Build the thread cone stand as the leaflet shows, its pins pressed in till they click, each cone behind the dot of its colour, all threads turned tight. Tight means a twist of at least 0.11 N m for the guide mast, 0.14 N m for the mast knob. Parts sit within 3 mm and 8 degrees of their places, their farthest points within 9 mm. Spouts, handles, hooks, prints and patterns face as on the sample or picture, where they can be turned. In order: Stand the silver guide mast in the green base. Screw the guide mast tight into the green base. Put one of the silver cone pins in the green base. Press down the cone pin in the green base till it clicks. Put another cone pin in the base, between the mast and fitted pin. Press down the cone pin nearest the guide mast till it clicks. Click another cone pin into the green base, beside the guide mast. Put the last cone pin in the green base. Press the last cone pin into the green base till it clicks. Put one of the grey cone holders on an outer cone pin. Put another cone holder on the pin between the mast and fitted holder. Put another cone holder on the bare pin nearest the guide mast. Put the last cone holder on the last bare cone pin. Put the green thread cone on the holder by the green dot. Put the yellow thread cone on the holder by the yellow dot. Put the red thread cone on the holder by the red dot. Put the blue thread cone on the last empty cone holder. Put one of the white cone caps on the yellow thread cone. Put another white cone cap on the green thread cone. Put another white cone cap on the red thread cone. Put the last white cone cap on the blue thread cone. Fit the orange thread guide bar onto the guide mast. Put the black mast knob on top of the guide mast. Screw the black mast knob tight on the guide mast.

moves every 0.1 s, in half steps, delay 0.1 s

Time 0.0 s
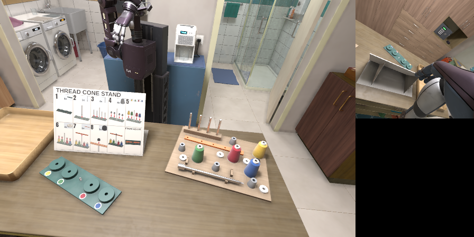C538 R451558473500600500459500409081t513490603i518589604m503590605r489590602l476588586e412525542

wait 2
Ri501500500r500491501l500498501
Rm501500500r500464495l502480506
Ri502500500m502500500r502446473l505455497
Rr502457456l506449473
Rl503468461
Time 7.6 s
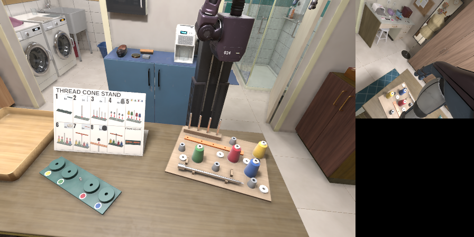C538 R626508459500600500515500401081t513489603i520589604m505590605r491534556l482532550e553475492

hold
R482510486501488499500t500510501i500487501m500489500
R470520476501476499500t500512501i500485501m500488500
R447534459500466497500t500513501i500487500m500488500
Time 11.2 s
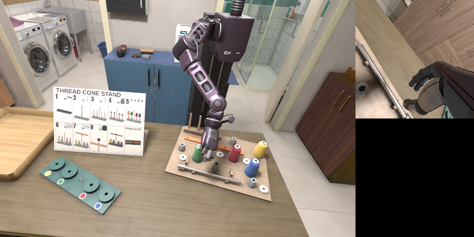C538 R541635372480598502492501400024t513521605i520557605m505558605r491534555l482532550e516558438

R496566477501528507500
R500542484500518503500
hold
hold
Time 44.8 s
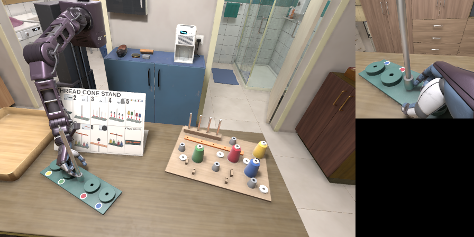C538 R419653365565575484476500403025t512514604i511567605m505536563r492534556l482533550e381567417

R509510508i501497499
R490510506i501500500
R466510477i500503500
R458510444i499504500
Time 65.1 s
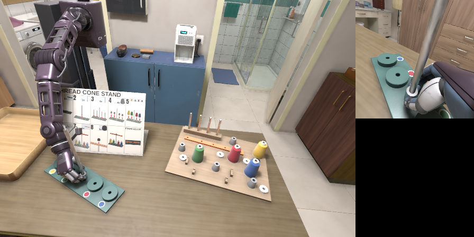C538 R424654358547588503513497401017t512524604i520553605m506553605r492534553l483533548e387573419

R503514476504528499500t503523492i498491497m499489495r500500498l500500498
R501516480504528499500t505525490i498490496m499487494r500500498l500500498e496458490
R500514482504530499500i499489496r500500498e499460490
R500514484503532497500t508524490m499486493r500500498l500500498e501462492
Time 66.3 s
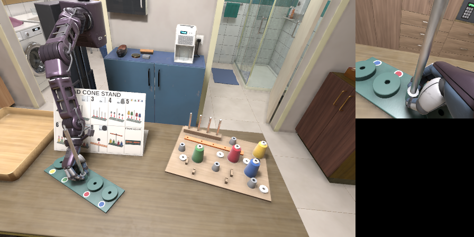C538 R424654358544588482462500408015t511525604i521552605m505554605r492535548l482534543e393566418

hold
Rt504513496i498495498m500493497
Rt499500500i500501500m501500500r501499501l500499501
Rt500498500i500502500m500502500
Rt500497500i501504500m500504500
Rt501492500i500509501m500509500r500500502l500500501
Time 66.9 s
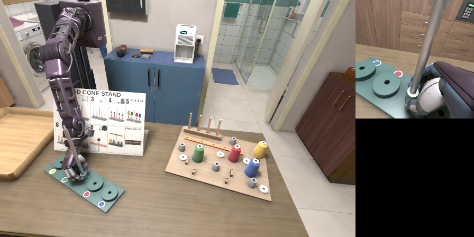C538 R424654358544588481461500408020t510522604i521553605m505556605r492535548l481534543e394567418

Rt502492500m500507500r500498502l501499503
Rt502495500i499506500m500504500r499499505
Rt502499500i499502500r499500503l501498503
Rt501501500r500500502l500500504
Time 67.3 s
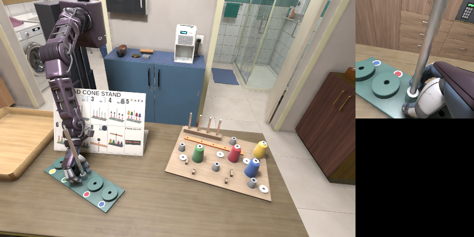C538 R424654358544588481461500408035t512515604i520562605m505563605r492533551l482533546e394567418

Rr500500502l500500502
Rl500500502
Rr500500502l500500501
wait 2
Rr500500501
R496510490
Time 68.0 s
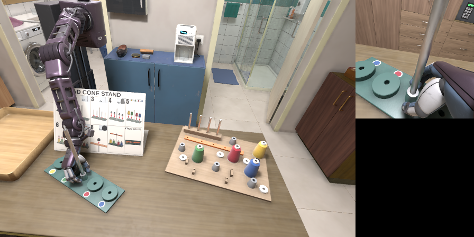C538 R424654358544588481461500408034t513516604i520562605m505563605r492533555l482533550e394567418

R488506492
R486506493
hold
hold
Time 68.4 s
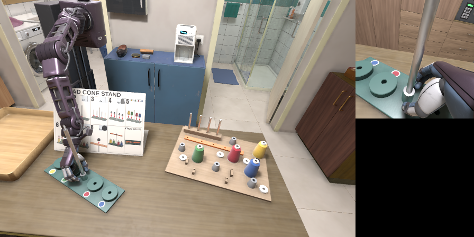C538 R422653359544588481461500408034t513516604i520562605m505563605r492533555l482533550e392565418

hold
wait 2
R498512489
R498512491
hold
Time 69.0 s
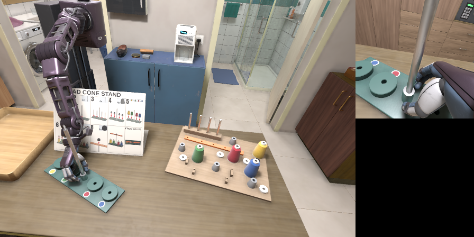C538 R422653359544588481461500408034t513516604i520562605m505563605r492533555l482533550e392565418

hold
hold
R491506490499494496500
R484502491498486491500
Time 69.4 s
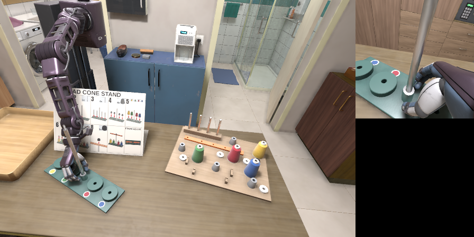C538 R422653359544588481461500408034t513516604i520562605m505563605r492533555l482533550e391565418

R476496491495480488500
R474496491495478486500
R475496490495480483500
R478498490497482484500
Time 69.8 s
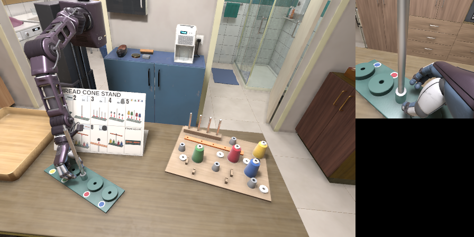C538 R418650360553583485474500404034t513516604i520562605m505563605r492533555l482533550e384563416

R485504489498488489500
hold
hold
hold
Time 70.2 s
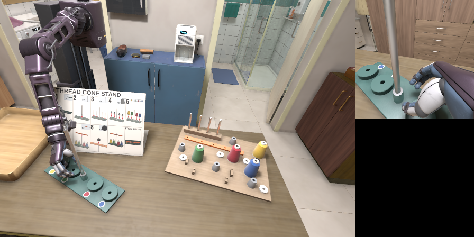C538 R416648361558580488481499402034t513516604i520562605m505563605r492533555l482533550e380562416

hold
hold
R497514484
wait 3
R485488498502498487500t500505500i500495500m500495500
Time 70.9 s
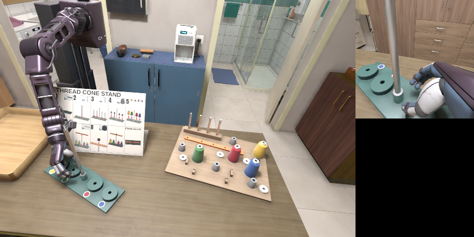C538 R416648360558581488481499402034t513516604i520562605m505563605r492533555l482533550e380562416

R477460513500492479500
R484434530496488471500t500505500i500495500m500495500
R503422543496486469500t500502500m500499500
R522418552498484467500t500508499i500495499m500496499r500501499l500500499e404428521
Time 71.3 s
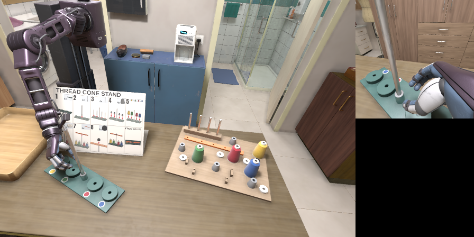C538 R414639365567574490486500401025t513520604i520557605m505558605r492533555l482533550e370555416

R536416556499484469500t500502499i500498499m500498499r500501500l501500500e416436523
R545420557499484469500t500499500i500501500m500499500
R548424557500484470500t500497501r500500501l500500501
R552426558500486470500m500501501
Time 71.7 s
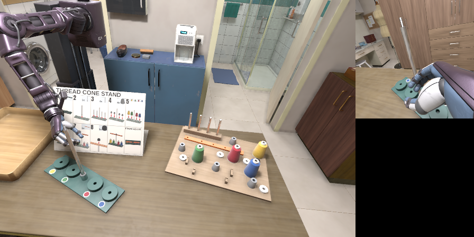C538 R421621377581558496495500400019t513524604i520555605m505555605r492534555l482533550e356546419

R556426560502486472500m500501500
R560432559502486472500
R564434561502486472500e478484511
R567438561503486473500e490492506
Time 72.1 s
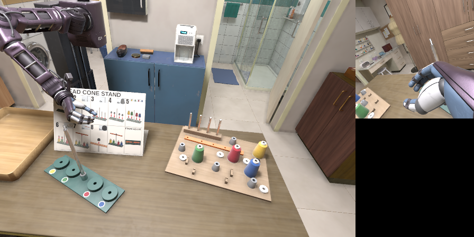C538 R433604391591541504505500400022t513522605i520556605m505557605r492534556l482533550e350541422

R569440559504488475500e499496501
R571446560503488476500e512502495
R574448560503488476500e523508490
R577454563503488476500e538516485
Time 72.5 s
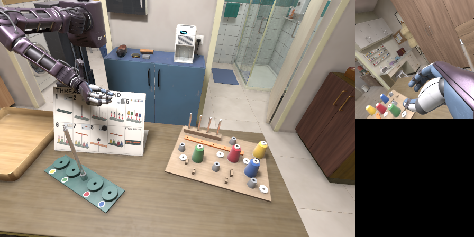C538 R447590405596525512513500401022t513522605i520556605m505557605r492534556l482533550e351542421

R581456564504490478500e551522482
R585464563506490479500
R590470562504492480500
R594480564503492482500
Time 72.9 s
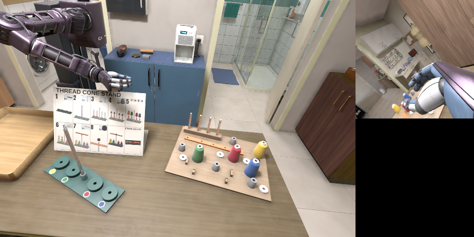C538 R464579419598510520520500402022t513522605i520556605m505557605r492534556l482533550e360547418

R595492562504494483500
R598508560
R600524556502500493500
R595546547501504499500e638546520
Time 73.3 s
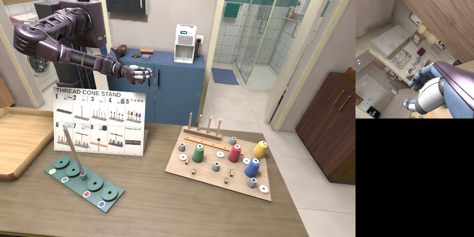C538 R483576432597499524524500403022t513522605i520556605m505557605r492534556l482533550e380554415

R588566539500506503500e634546531
R576582526498508510500e620544538
R566596517496510514500
R555602505496512517500
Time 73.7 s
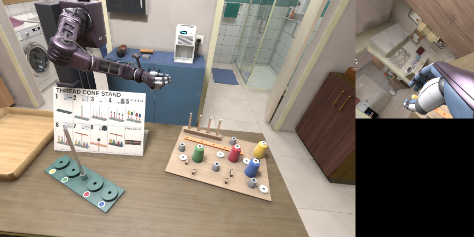C538 R501588441598501520520500402022t513522605i520556605m505557605r492534556l482533550e402563420

R547608496497514521500
R540610491499514523500
R536612487499516523500
R535610482497516524500
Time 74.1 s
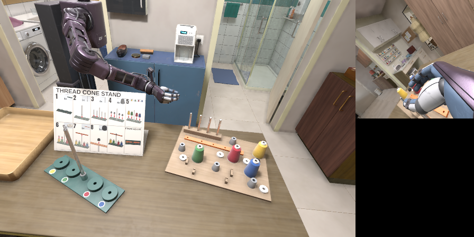C538 R511610441598515511511500401022t513522605i520556605m505557605r492534556l482533550e416573428

R537608481498516525500
R541594483500514524500
R542570487502512520500
R527540492501508513500
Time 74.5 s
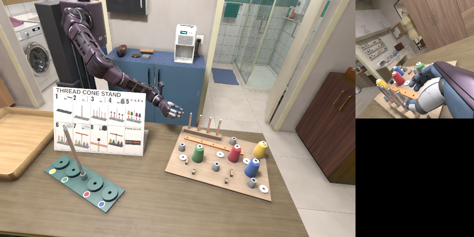C538 R519631438595532501501500400022t513522605i520556605m505557605r492534556l482533550e426582439

R512516495
hold
hold
hold
